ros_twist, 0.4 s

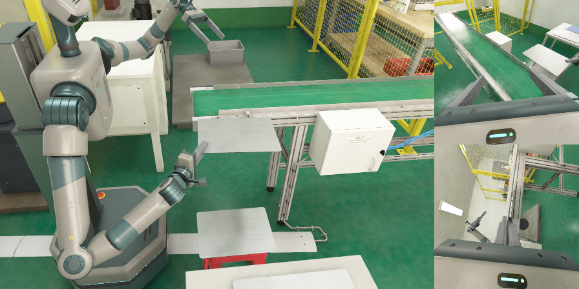R 488 -133 834, 48 88 -1, -1 -1 -100, 2. L 579 408 1052, 61 -56 -55, -60 -79 14, 128. Camera 436 -1068 1569, 8 78 -61, 99 -10 0

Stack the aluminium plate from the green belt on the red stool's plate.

right_twist: {linear: {x: -0.085, y: -0.063, z: -0.209}, angular: {x: 0.00, y: -0.01, z: 0.03}}
right_gripper: {position: 0.000}
left_twist: {linear: {x: 0.000, y: -0.001, z: 0.001}, angular: {x: 0.00, y: 0.00, z: 0.00}}
left_gripper: {position: 0.128}
